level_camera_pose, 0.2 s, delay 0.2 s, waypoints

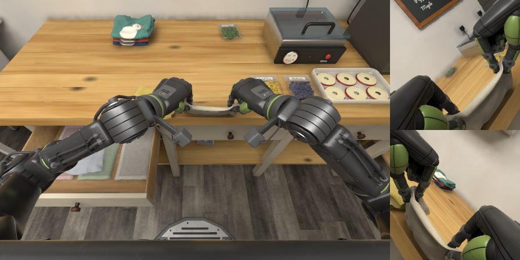R 104 389 339, -21 90 39, -44 -44 78, 0, tips 15 38 125, 17 52 126, 7 45 63, -10 43 56, -22 42 51. L -20 389 341, 23 89 39, -44 45 -78, 0, tips 16 -39 125, 16 -54 126, 6 -45 63, -10 -43 56, -22 -42 51. Base. Head 0 56. Camera 1327, 0 83 55, 100 0 0
R526597335479590539456456578000t500500500i500500500m500500500r500500500l500500500 L495597335523589539456545422000t500500500i500500500m500500500r500500500l500500500 B500500500 E500500

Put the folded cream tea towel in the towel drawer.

R526595327487596523452473584001t502522491i503480491m500500501l501499501 L495594328514596524453527416000t502479492i504523490l501501501 E504500
